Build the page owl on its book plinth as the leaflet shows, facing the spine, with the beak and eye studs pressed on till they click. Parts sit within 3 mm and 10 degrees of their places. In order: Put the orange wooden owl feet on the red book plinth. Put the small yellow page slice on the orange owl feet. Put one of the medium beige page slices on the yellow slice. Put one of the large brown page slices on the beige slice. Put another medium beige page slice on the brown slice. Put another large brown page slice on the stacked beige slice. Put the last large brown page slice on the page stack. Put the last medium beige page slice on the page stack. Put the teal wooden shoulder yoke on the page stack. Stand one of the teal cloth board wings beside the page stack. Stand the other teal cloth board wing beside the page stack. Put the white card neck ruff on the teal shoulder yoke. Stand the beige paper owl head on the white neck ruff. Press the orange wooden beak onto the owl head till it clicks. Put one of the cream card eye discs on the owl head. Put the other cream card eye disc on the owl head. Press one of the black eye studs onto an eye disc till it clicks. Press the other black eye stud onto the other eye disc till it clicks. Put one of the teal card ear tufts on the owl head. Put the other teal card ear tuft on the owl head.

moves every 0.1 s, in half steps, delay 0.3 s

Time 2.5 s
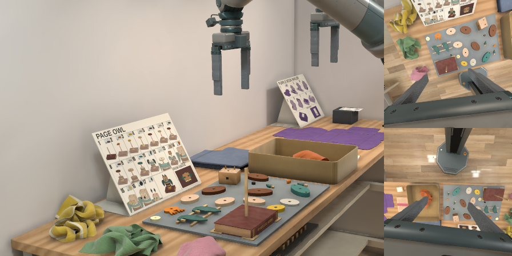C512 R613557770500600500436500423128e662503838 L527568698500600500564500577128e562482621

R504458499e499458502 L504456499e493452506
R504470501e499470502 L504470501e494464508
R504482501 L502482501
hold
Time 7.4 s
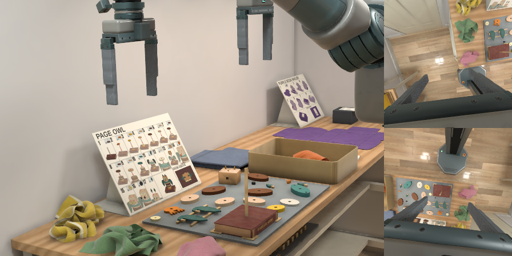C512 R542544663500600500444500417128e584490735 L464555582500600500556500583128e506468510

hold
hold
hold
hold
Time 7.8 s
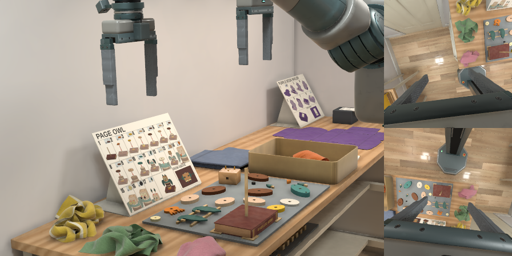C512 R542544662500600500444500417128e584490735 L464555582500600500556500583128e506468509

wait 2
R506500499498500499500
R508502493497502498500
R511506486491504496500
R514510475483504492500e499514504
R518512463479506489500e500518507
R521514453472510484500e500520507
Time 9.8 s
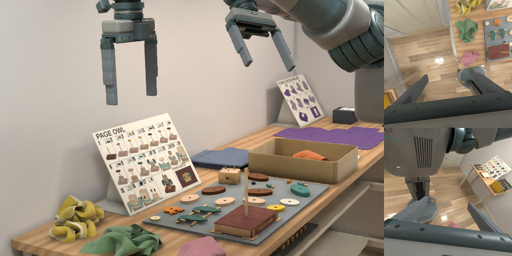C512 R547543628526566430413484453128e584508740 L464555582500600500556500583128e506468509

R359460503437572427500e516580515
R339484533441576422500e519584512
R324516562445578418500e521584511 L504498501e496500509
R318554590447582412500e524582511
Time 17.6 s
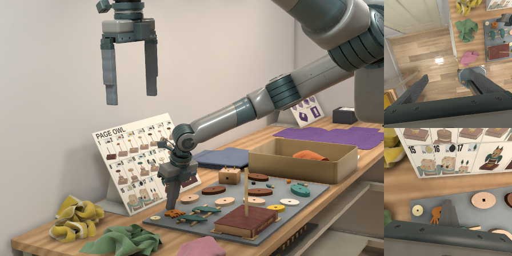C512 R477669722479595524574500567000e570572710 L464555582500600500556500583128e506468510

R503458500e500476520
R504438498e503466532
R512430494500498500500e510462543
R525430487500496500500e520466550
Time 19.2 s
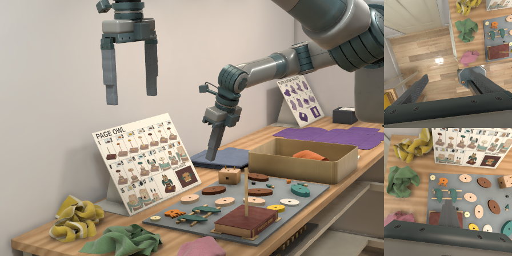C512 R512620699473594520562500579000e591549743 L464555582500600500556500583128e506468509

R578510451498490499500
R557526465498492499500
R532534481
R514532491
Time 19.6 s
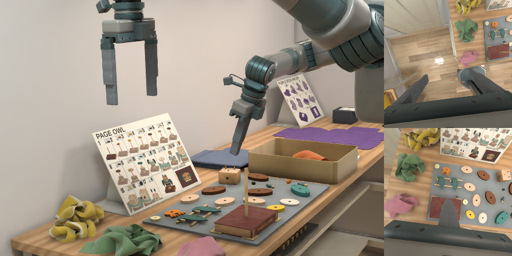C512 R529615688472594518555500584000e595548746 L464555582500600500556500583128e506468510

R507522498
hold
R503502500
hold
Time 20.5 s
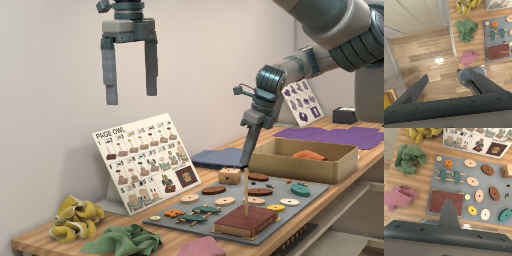C512 R535621685472595517553500585000e597553746 L464555582500600500556500583128e506468510

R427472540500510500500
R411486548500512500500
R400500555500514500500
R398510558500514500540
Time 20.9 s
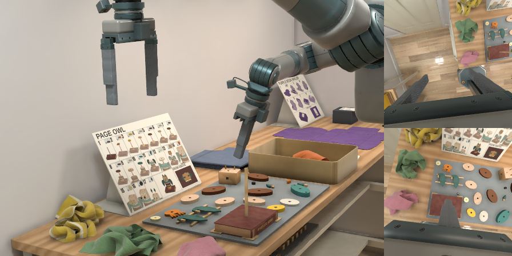C512 R529616688473595518555500584000e595549746 L464555582500600500556500583128e506468510

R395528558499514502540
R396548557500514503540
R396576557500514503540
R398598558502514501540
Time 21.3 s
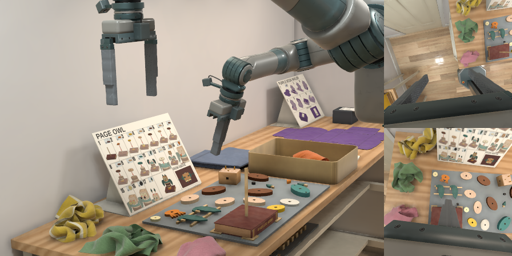C512 R511617697475595520561500579000e590547743 L464555582500600500556500583128e506468510

R399614556502514501540
R404618553502514504540
R420618545502512504532e448554417
R442614533502508504500
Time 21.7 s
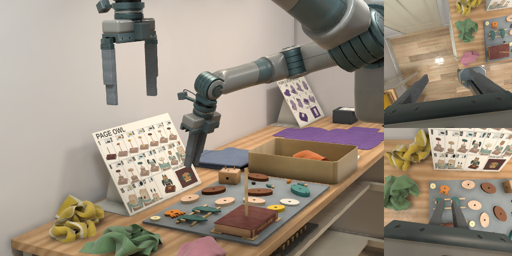C512 R493630707478595521568500573038e582552736 L464555582500600500556500583128e506468509

R464596520
R486578509
R496550505
R502528501
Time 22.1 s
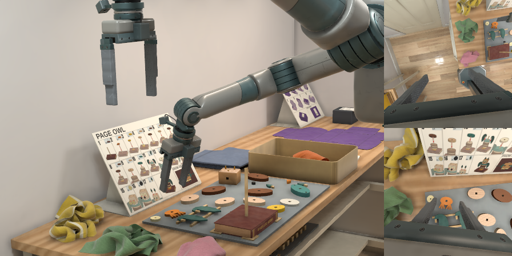C512 R479650714479595523573500568072e573561722 L464555582500600500556500583128e506468509

R503512500
hold
R503500500
hold
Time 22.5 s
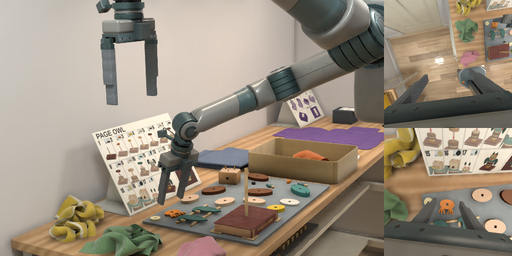C512 R477659715478595524573500568072e571566716 L464555582500600500556500583128e506468509

hold
R502500501500502500500
R502506501
R503518500
R503530500
R503540500
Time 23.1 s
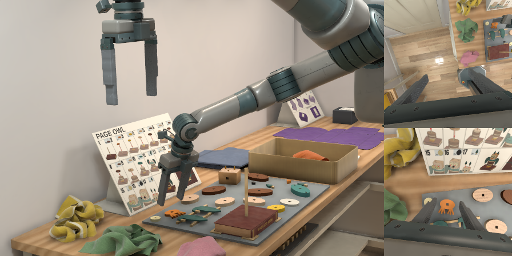C512 R477660715478595524573500568072e571567716 L464555582500600500556500583128e506468510

R503540500
R506532499
R504518501
hold
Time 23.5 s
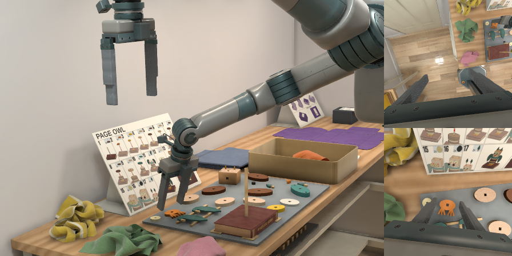C512 R477664715478595524573500568072e571569713 L464555582500600500556500583128e506468510

R503502500500500500460
R503498500500500500460
R503498500500500500460
R503498500500500500490
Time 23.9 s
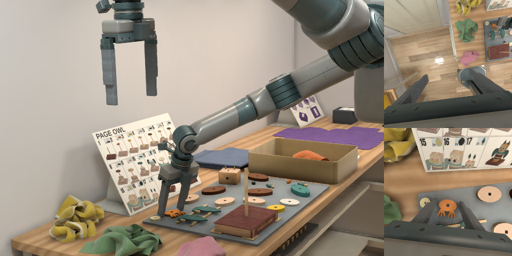C512 R477669715478595524573500568072e570572710 L464555582500600500556500583128e506468510

R504496501500500500490
R504492501500500500490
R504482501
R503460500
R504442498
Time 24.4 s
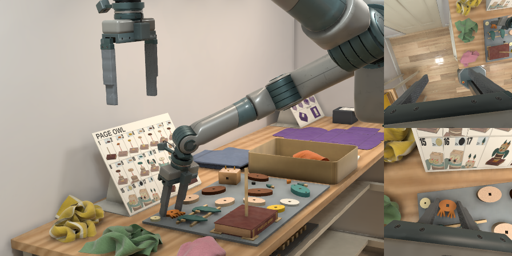C512 R477669715478595524573500568055e570572710 L464555582500600500556500583128e506468510

R511432496
R522432491500498500500
R543426480500494500500e527462561
R564414469498492499500
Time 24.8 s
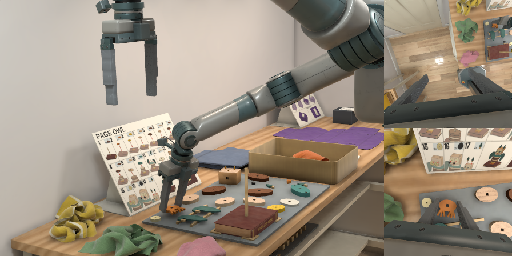C512 R477664715478595524573500568055e571569713 L464555582500600500556500583128e506468510

R588398457498488499500
R603386448498486499500
R611378444498486499500
R615376442498486499500
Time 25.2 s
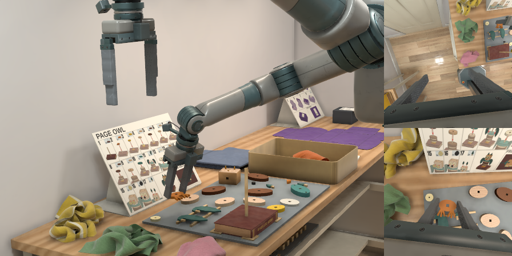C512 R483651712477594524572500570055e576563724 L464555582500600500556500583128e506468510

R614384443500486497500
R615396442500486497500
R612422442498486496500
R612448442500486497500
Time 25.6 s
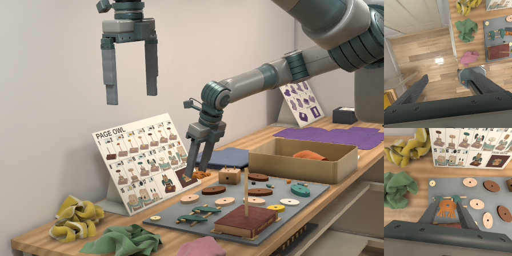C512 R500631702474594521566501575055e586554738 L464555582500600500556500583128e506468509

R607474446500486497500
R599492450500486497500
R578512461
R553526473498494499500
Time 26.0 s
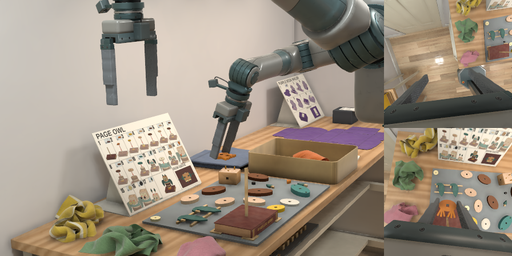C512 R519616693473594519559500581055e592548745 L464555582500600500556500583128e506468509

R529534485
R515532494500498500500
R507522498
hold
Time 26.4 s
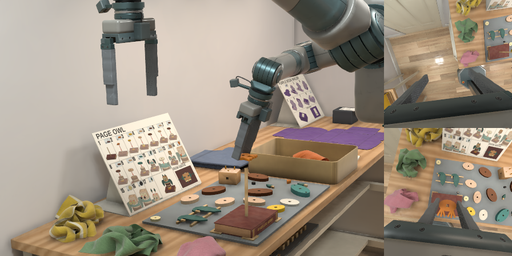C512 R533617685472595518554500584055e596550746 L464555582500600500556500583128e506468510

hold
hold
hold
hold
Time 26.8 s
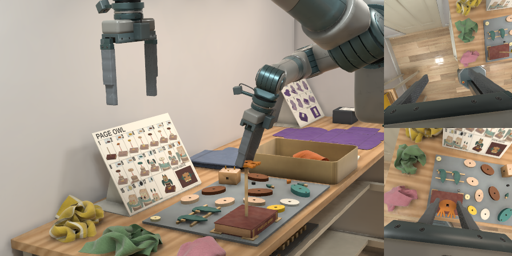C512 R535621684472595517553500585055e596553746 L464555582500600500556500583128e506468510

hold
R503502502
R503506502
R503510502
R502512501500502500500
R502512501
R503512500
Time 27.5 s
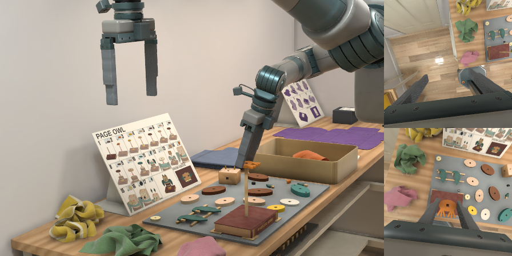C512 R535622685472595517553500585055e597553746 L464555582500600500556500583128e506468510

R503510500
hold
hold
hold
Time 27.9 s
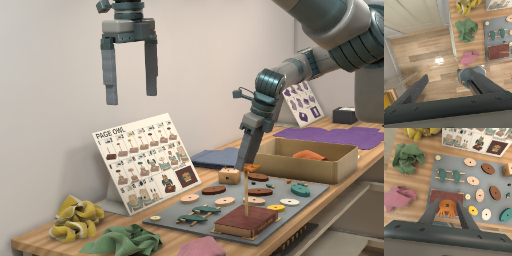C512 R534624685473595518554500584055e597554745 L464555582500600500556500583128e506468510

R504508501
R504520501
R504546501
R502570501
R503590500
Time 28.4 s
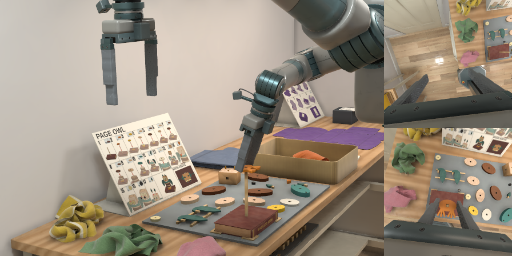C512 R534625685473595518554500584055e597555745 L464555582500600500556500583128e506468510

R503600500
R503602500
R503602500
R503592500
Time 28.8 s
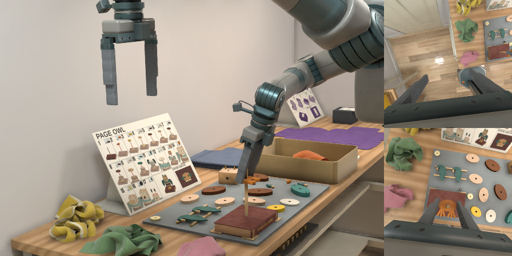C512 R534636685473595518554500584055e598561744 L464555582500600500556500583128e506468510

R504580501
R504554501
R502532501
hold
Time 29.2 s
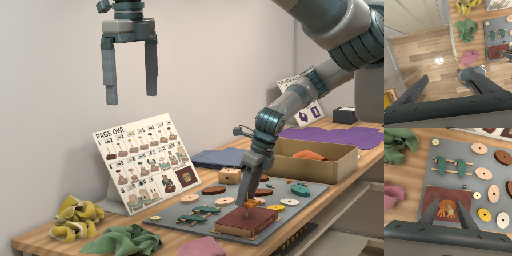C512 R534654685473595518554500584055e601571740 L464555582500600500556500583128e506468510

hold
hold
R504500501500500500510
R504500501500500500508
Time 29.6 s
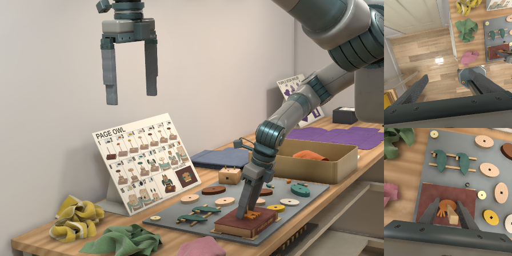C512 R534662685473595517554500584055e602574739 L464555582500600500556500583128e506468510

hold
hold
R503496500
R503486500
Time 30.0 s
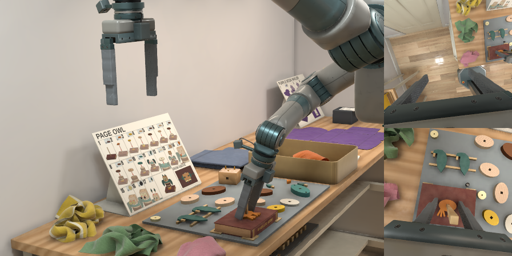C512 R535662685473595517554500584064e602575739 L464555582500600500556500583128e506468510

R502472501
R502460501
R507456500500498500500
R527468501498490499500
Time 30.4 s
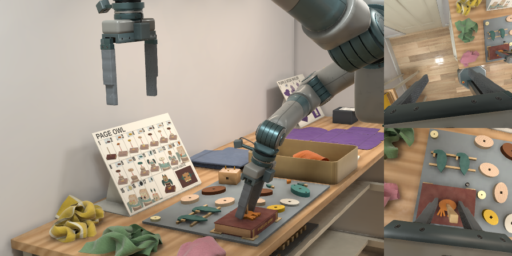C512 R535661685473595518554500584063e602574739 L464555582500600500556500583128e506468510

R554482501500480497500
R600494511498460496500
R635498525498440496497
R642500548498424496500
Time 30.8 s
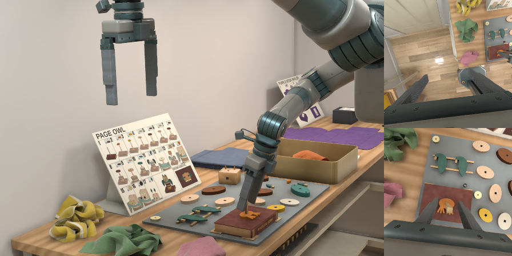C512 R537654685473595516551500586063e602571741 L464555582500600500556500583128e506468510

R622500571497416498500e639406581
R575498600497416500500
R532498620498420503500
R498500614499434504500
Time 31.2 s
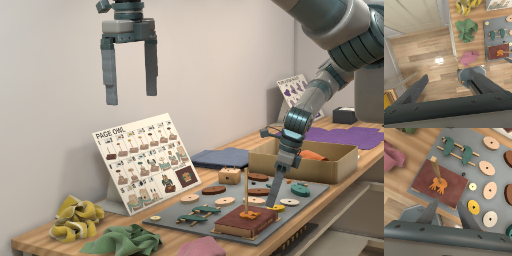C512 R558654690470595506518499598060e618565752 L464555582500600500556500583128e506468510

R486504595499450504500
R485514559500470503500
R493524530
R500522507
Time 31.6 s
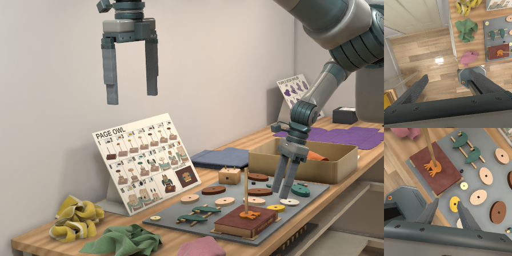C512 R563655709469595491473500596060e637546762 L464555582500600500556500583128e506468510

R503512500500498500500
hold
hold
hold
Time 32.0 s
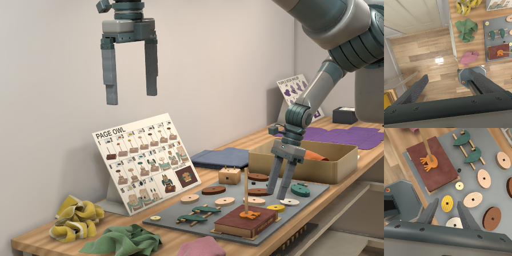C512 R562658714470595488464500593060e637542763 L464555582500600500556500583128e506468510

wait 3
R501500498
hold
hold
R501498498
hold
hold
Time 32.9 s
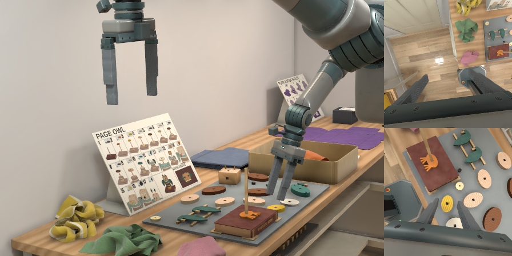C512 R562658714470595488463500593060e636543763 L464555582500600500556500583128e506468510

R501502498500502500500
R501508498
R501522498
R501536498
R503546500
R503546500
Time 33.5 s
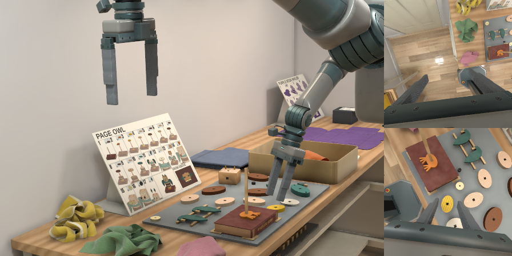C512 R562659714470595488464500593060e636543762 L464555582500600500556500583128e506468510

R503534500
R501522498
hold
R503504500500500500460
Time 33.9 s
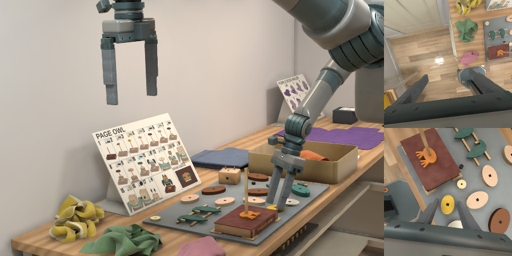C512 R562667714470595488464500593060e634548761 L464555582500600500556500583128e506468510

R503498500500500500460
R503498500500500500460
R503498500500500500490
R501496498502500501490
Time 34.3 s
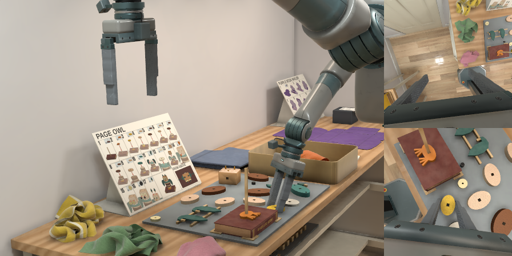C512 R562669714470595488464500593043e634550761 L464555582500600500556500583128e506468510

R501488498502500501490
R501474498
R502452501500502500500
R501434498498504499500
R496430492496516495500
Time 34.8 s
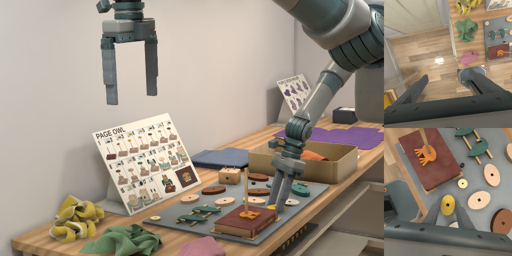C512 R562668714470595489464500593043e634550761 L464555582500600500556500583128e506468510

R489436484496534489500
R481436473493558482500
R471430465491580478500
R468422460493594477500
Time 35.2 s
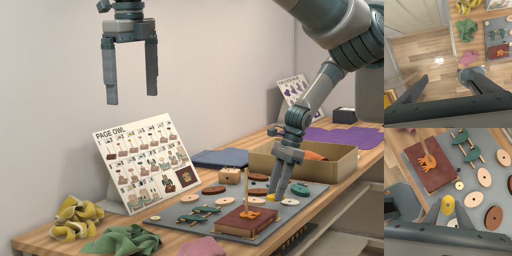C512 R561658714470595489469501595043e636544762 L464555582500600500556500583128e506468510

R466420456495602476500
R466418456499604479500
R467418455502606481500
R466418456505606486500
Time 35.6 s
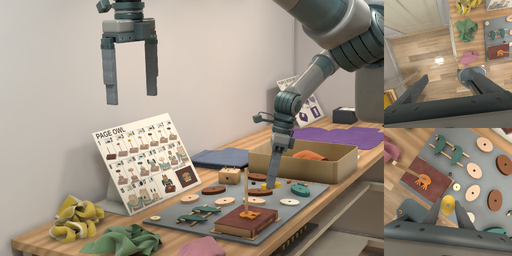C512 R556646708479598497517507598043e629542761 L464555582500600500556500583128e506468510

R466418456507606488500e393480459
R466418456510608490500
R466418456513608493500
R468430456519606495500
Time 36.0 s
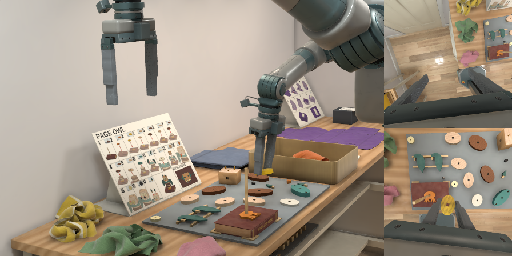C512 R550632700491599507572501569043e612541757 L464555582500600500556500583128e506468510

R467442457522606497500
R467464457524604501500
R469482459525598504500e415504433
R475502466522582504500
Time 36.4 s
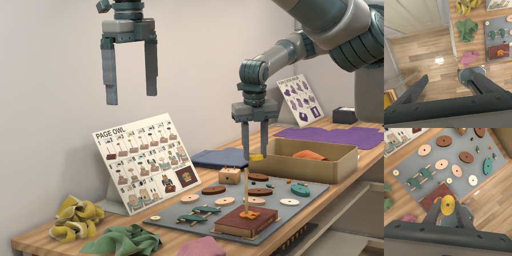C512 R543619693504598517599494512043e594537748 L464555582500600500556500583128e506468510

R482514474519560505500
R493528487512536504500
R499534494
R502528501502506501500
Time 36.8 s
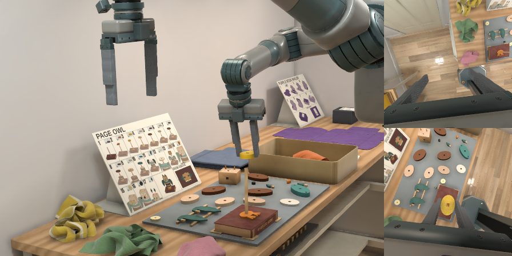C512 R538616686515595526590497457043e579537737 L464555582500600500556500583128e506468510

hold
hold
hold
hold
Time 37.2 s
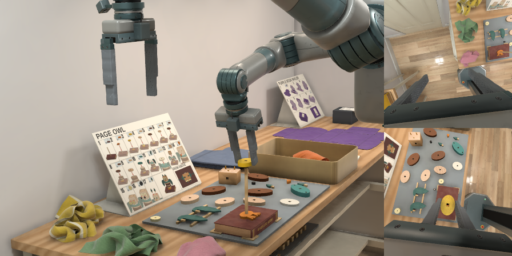C512 R537621685517594528585500447043e576541733 L464555582500600500556500583128e506468510

hold
hold
hold
hold
